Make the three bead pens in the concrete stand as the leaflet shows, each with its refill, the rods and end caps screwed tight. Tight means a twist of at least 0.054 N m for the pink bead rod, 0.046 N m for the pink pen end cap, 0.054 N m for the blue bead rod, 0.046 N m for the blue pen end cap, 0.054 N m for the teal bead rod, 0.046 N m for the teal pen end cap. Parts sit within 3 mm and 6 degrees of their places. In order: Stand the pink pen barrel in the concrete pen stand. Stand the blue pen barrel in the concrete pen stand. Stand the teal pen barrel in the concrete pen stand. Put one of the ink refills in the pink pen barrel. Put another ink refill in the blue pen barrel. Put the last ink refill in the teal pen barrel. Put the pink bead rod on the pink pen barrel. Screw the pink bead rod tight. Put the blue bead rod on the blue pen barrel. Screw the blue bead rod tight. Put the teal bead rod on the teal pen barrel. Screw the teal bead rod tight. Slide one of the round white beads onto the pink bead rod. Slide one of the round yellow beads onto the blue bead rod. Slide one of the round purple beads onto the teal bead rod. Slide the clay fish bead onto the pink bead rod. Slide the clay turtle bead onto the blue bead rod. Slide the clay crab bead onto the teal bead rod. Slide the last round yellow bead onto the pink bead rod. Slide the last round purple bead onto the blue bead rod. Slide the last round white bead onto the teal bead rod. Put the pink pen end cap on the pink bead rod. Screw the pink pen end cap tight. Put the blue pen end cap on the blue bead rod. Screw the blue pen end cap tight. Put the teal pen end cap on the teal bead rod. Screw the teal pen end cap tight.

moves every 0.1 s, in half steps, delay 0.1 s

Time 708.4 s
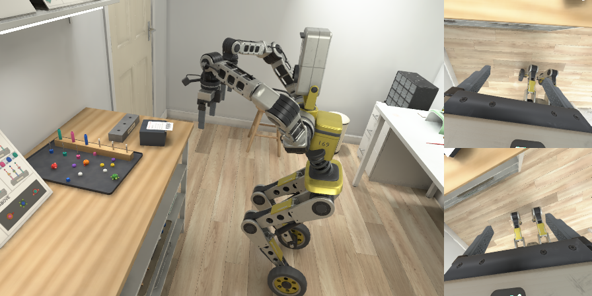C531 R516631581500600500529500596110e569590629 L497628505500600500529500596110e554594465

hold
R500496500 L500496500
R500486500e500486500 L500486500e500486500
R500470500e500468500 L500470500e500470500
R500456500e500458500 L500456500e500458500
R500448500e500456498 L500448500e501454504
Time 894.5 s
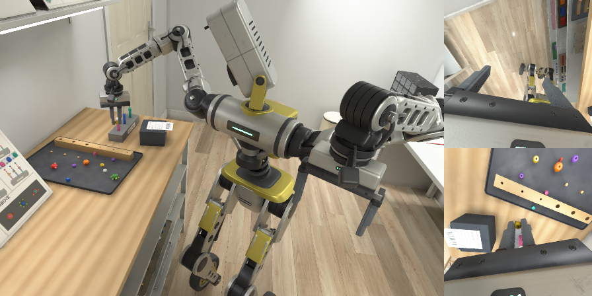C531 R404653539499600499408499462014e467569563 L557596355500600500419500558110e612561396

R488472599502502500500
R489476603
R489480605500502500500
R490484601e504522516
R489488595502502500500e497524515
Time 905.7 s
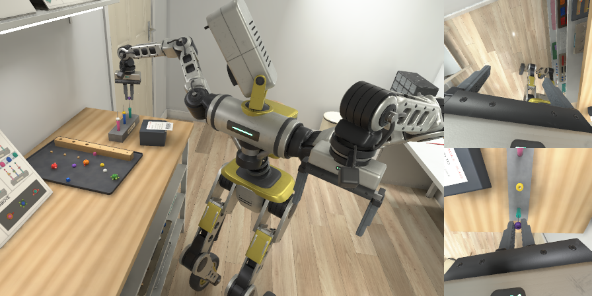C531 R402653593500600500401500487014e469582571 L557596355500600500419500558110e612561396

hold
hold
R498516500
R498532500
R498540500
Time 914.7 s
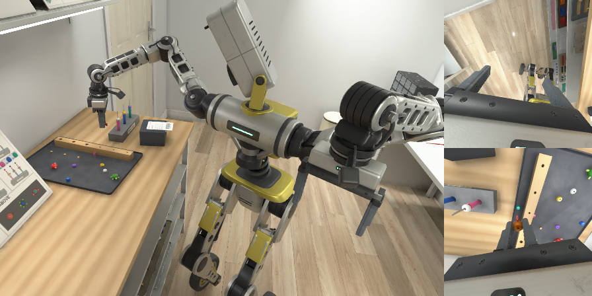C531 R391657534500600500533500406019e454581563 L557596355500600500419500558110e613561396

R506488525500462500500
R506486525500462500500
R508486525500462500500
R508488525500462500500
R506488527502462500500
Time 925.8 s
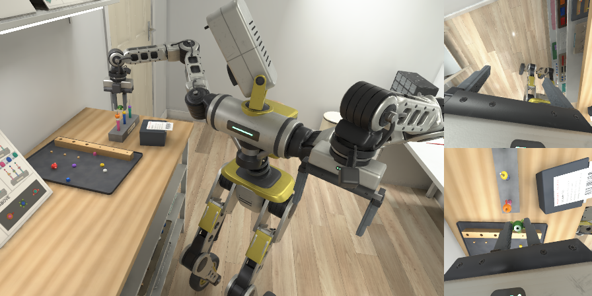C531 R403646559500600499600500502026e473585573 L557596355500600500419500558110e613561396

R483492594502520502500
R488506564502514500500
R495516532502508500500
R498514509
hold
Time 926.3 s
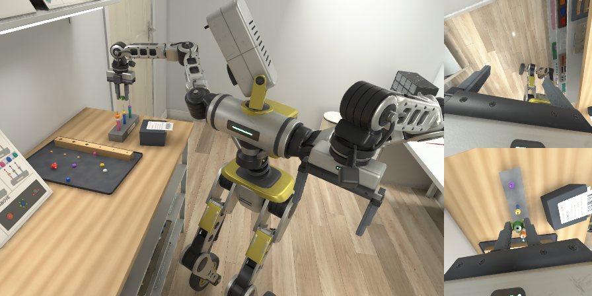C531 R400647577500600500599500488026e472587574 L557596355500600500419500558110e613561396

hold
hold
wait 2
R500510500
R500520500500502500500
R500522500
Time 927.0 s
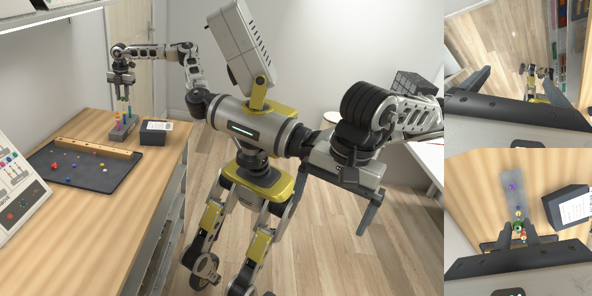C531 R400648577500600500599500488026e472588574 L557596355500600500419500558110e613561396

R500518500
R500514500
R502512500
R500508500
hold
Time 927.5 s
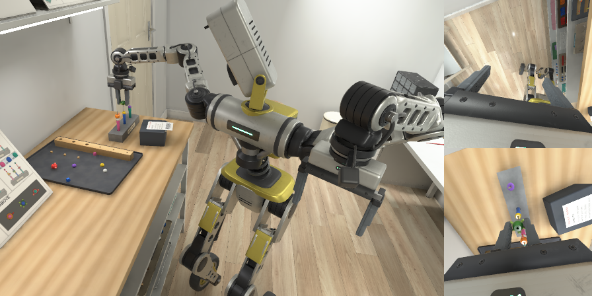C531 R400653577500600500599500487026e471589574 L557596355500600500419500558110e613561396

hold
hold
hold
R500510500
R500522500
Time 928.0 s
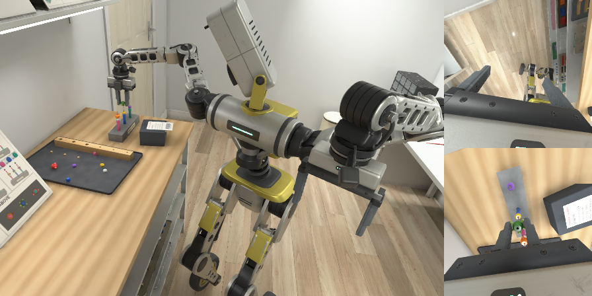C531 R400654577500600500599500487026e471589574 L557596355500600500419500558110e613561396

R500530500
R500530500
R500524500
R500516500
R500508500
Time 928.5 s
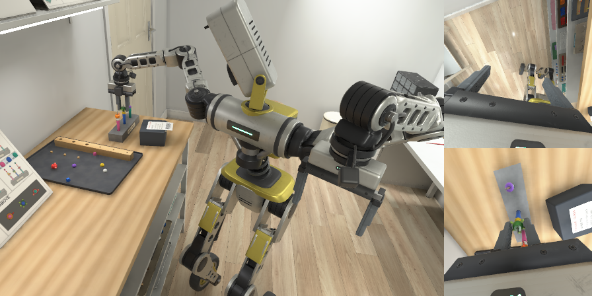C531 R400661577500600500599500487026e470591575 L557596355500600500419500558110e613561396

hold
hold
R500500498500500500511
hold
R500500500
hold
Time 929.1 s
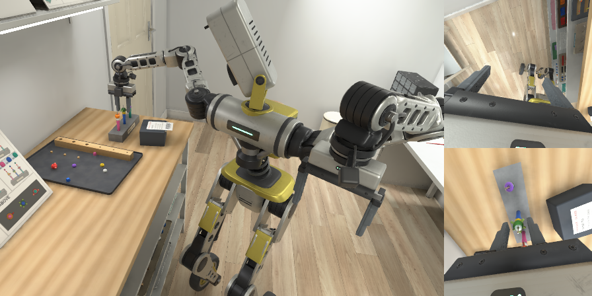C531 R400661577500600500599500487037e470591575 L557596355500600500419500558110e613561396

R500498500
R500482500
R500460500
R500438498
R495428489500498500500
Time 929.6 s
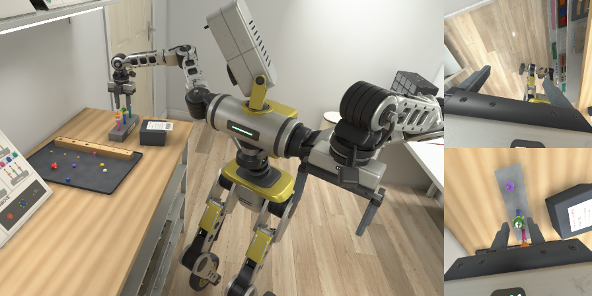C531 R400655576500600500599500487037e471588574 L557596355500600500419500558110e613561396

R484444467500494500500e488488492
R470472441500488500500
R457498422500484500500
R453510410500482500500
R452516406500482500500
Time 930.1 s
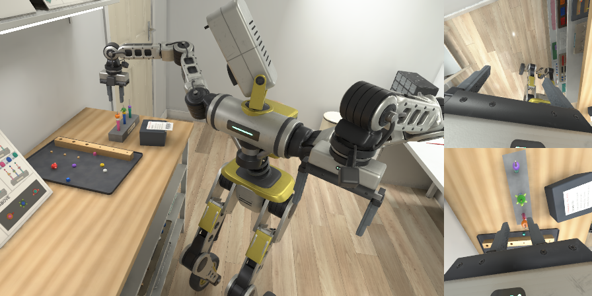C531 R391646560500600501600500498037e463587571 L557596355500600500419500558110e613561396

R452518406500482500500
R452522408498482500500
R452524408498482500500
R455528410500482500500e433540466
R455532410500480500500e434544462
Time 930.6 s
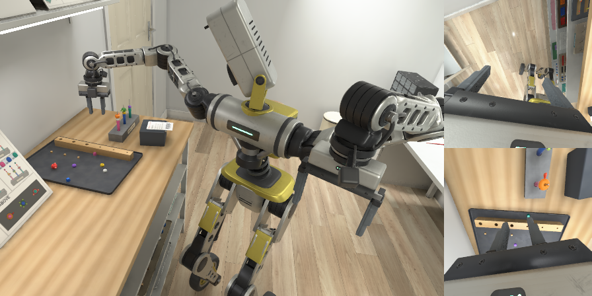C531 R380651538500600500599500513037e445593563 L557596355500600500419500558110e613561396

R453534412500480500500e437548457
R456538414500482500500
R456542414500482502500
R456546416500482502500
R456548416498482500500
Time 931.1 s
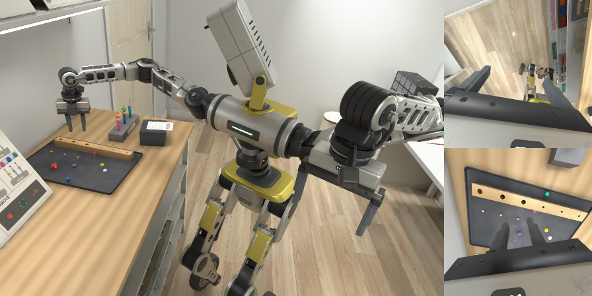C531 R368661515500600501595500530037e429607549 L557596355500600500419500558110e613561396

R458548415498482500500
R459544419500482502500
R463540426500484502500
R471530443500488502500
R479520464500490502500
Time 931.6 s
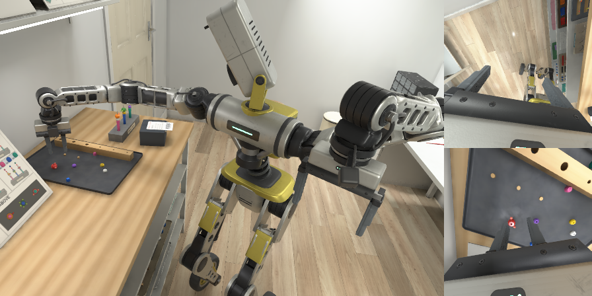C531 R358673494501600500589500545037e420622528 L557596355500600500419500558110e613561396

R490510484
R497504495
hold
hold
hold
R500514502
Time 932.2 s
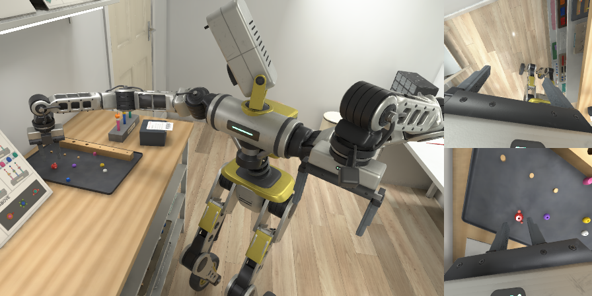C531 R356675490500600500588500548037e419623526 L557596355500600500419500558110e613561396

R500530502
R500538502
R502536500
R502530500
R500524500
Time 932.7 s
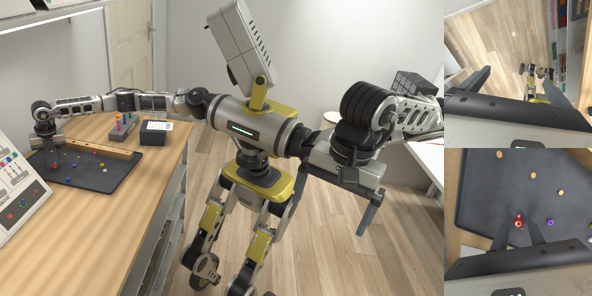C531 R356684491500600500588500548037e419626526 L557596355500600500419500558110e613561396

R498514500
hold
hold
hold
R500500500500500500478
hold
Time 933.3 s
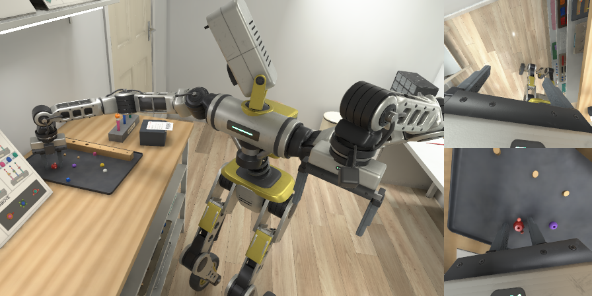C531 R356685491500600500588500548036e419626525 L557596355500600500419500558110e613561396

hold
hold
R500490500
R500472500
R504452507500502500500
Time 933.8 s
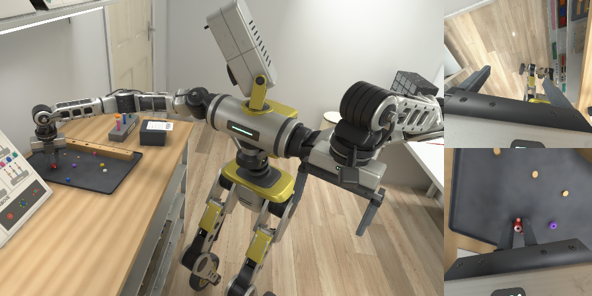C531 R356682491500600500588500548019e419625526 L557596355500600500419500558110e613561396

R511438520500504500500
R520442545500508500500
R531456571500512498500
R539468588500514498500
R542470593500516498500
